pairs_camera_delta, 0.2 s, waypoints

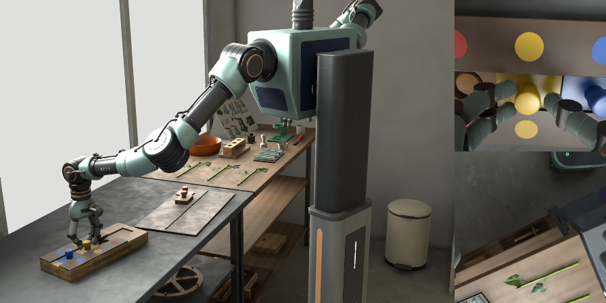R 292 -125 2147, 2 96 27, -74 20 -65, 126, tips 0 -75 146, 12 74 147, -12 74 147. L -434 278 1617, 1 95 30, -58 25 -77, 26, tips 0 22 146, 12 -21 147, -12 -21 147. Base. Camera 770, -2 -96 -27

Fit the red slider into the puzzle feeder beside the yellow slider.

R: position x=+0 y=+0 z=+0 index index_x=+0 index_y=+0 index_z=+0 middle middle_x=+0 middle_y=+0 middle_z=+0 | L: position x=+3 y=-25 z=+1 rotation rx=-0.1 ry=-0.9 rz=-0.3 grip=+1 thumb thumb_x=+0 thumb_y=+1 thumb_z=+0 index index_x=+0 index_y=-1 index_z=+0 middle middle_x=+0 middle_y=+0 middle_z=+0 | base forward=+0 left=+0 turn_left=+0.0
